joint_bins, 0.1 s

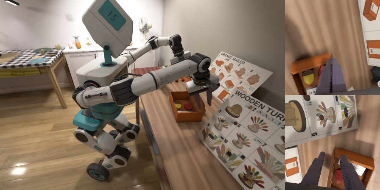R joints 119 21 -104 62 -64 76 -70, 626 -92 162, 30 27 -91, -89 -28 -37, 40. L joints 120 44 -94 98 -84 88 -19, 535 196 159, 41 -5 -91, 88 29 38, 2. Torso joints 155. Base. Camera 475 -700 585, -22 80 -56, 96 27 0

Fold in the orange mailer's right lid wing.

128 128 128 128 128 128 128 0 128 128 128 128 128 128 128 0 128 128 128 128
